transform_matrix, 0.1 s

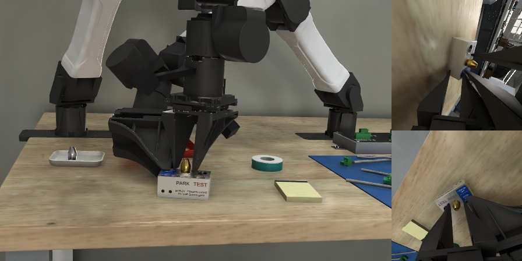R 441 -129 45, 2 -1 -100, -60 -80 0, 26. L 418 -151 25, 82 -22 -53, 51 -16 85, 25. Camera 1105 -252 226, -96 20 -20, 19 98 5
right matrix: 0.801 -0.598 0.017 0.441 -0.598 -0.801 -0.007 -0.129 0.018 -0.004 -1.000 0.045; gripper: 0.026
left matrix: 0.266 0.509 0.819 0.418 0.964 -0.156 -0.216 -0.151 0.018 0.847 -0.532 0.025; gripper: 0.025

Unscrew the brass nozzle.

right matrix: 0.768 -0.640 0.027 0.445 -0.640 -0.768 -0.002 -0.127 0.022 -0.016 -1.000 0.049; gripper: 0.028
left matrix: 0.266 0.509 0.818 0.418 0.964 -0.157 -0.216 -0.151 0.019 0.846 -0.533 0.025; gripper: 0.024
